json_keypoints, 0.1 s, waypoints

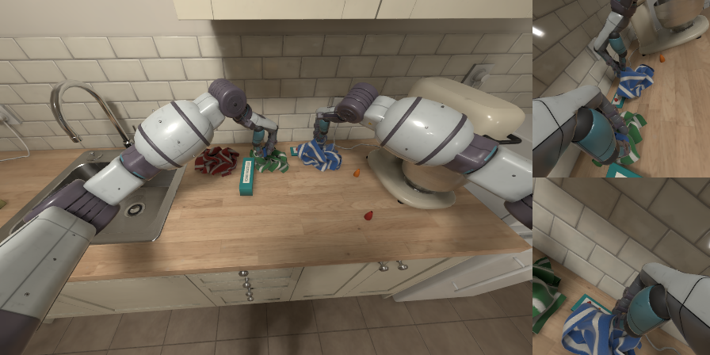R 831 -285 1042, 18 1 -98, 98 1 18, 0, tips 22 46 154, 31 62 155, 6 56 153. L 750 -49 1037, 1 1 -100, -58 81 0, 11, tips 22 -41 153, 31 -72 155, 6 -73 155. Base. Head -5 45. Camera 195 -7 1449, 70 -6 -71, -9 -100 0
{"right": {"points": [809.7, -285.5, 1159.8, 820.9, -284.7, 1039.9, 840.6, -284.5, 1043.4], "thumb": [21.9, 46.2, 153.7], "index": [31.4, 62.1, 154.8], "middle": [6.4, 56.3, 152.6]}, "left": {"points": [748.8, -49.5, 1157.2, 740.7, -35.8, 1037.2, 759.1, -61.3, 1037.2], "thumb": [22.0, -40.6, 153.4], "index": [30.7, -71.9, 155.2], "middle": [5.7, -73.2, 154.8]}, "base": [0.0, 0.0, 0.000], "head": [-0.086, 0.785]}

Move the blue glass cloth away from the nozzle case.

{"right": {"points": [809.1, -285.4, 1166.9, 820.4, -284.7, 1047.0, 840.0, -284.5, 1050.5], "thumb": [24.5, 77.3, 141.1], "index": [28.0, 40.9, 145.3], "middle": [6.8, 50.8, 149.5]}, "left": {"points": [748.3, -50.0, 1156.8, 743.5, -40.5, 1036.8, 755.5, -57.4, 1036.8], "thumb": [24.3, -53.6, 150.1], "index": [29.4, -64.0, 152.7], "middle": [5.6, -69.5, 153.5]}, "base": [0.0, 0.1, 0.000]}
